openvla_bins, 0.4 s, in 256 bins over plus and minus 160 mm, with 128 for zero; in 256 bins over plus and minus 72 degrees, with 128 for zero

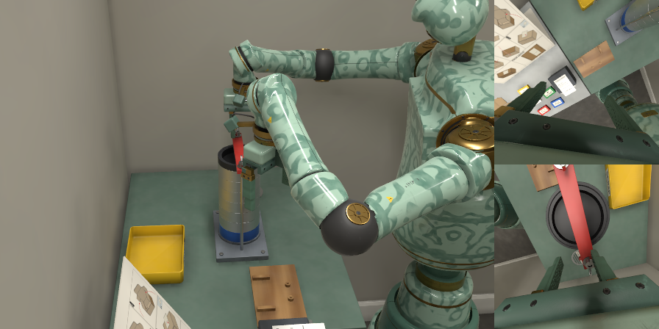R -6 -85 1585, -1 85 52, -100 1 -4, 53. L 44 54 1204, -1 86 51, 65 -39 65, 110. Base. Camera 1043, 1 -86 -52

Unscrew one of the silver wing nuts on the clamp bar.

145 117 145 128 142 136 122 128 128 128 128 128 128 255 128 128 128
